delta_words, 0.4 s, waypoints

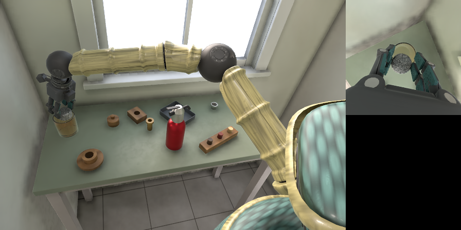R -389 598 663, -30 94 17, 48 0 88, 51. Camera 1560, 5 67 74, 100 -8 0

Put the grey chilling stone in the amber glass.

R left 11 down 10 away 9 close 6
